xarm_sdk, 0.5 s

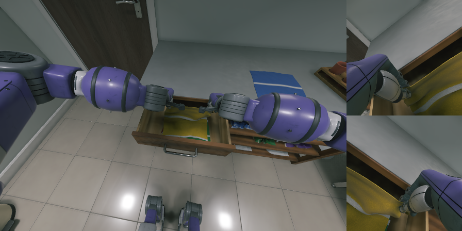R 525 -117 785, 10 -1 -99, 99 0 10, 0, tips 12 45 125, 23 50 126, 3 51 127, -13 47 122. L 527 79 786, 10 -1 -99, -99 1 -10, 0, tips 17 -41 125, 22 -51 126, 6 -46 125, -13 -47 122. Base. Head 8 56. Camera 177 10 1226, 55 8 -83, 14 -99 0
right.set_servo_cartesian([524.7, -116.8, 784.6, 174.2, 0.3, 89.7])
right.set_gripper_position(0)
right.move_thumb(12.1, 45.4, 124.6)
right.move_index(22.6, 50.3, 125.7)
right.move_middle(3.1, 51.5, 127.0)
right.move_ring(-12.6, 47.4, 121.9)
left.set_servo_cartesian([526.7, 78.9, 785.8, -174.1, -0.4, -90.5])
left.set_gripper_position(0)
left.move_thumb(16.7, -41.0, 124.7)
left.move_index(21.6, -50.7, 125.8)
left.move_middle(5.7, -45.9, 125.1)
left.move_ring(-12.8, -47.2, 121.9)
base.move(0.0, 0.0, 0.0)
head.move(8.0, 56.0)

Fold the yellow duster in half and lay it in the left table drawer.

right.set_servo_cartesian([481.7, -116.7, 768.4, 175.1, 0.2, 89.4])
right.move_thumb(19.5, 80.0, 107.0)
right.move_index(18.1, 27.8, 114.7)
right.move_middle(5.3, 38.0, 119.6)
right.move_ring(-12.6, 47.3, 121.9)
left.set_servo_cartesian([483.5, 80.3, 769.1, -174.8, -0.2, -90.5])
left.move_thumb(19.5, -73.2, 108.2)
left.move_index(19.1, -28.7, 115.8)
left.move_middle(4.9, -36.7, 119.8)
left.move_ring(-12.7, -47.9, 121.8)
head.move(8.0, 55.9)
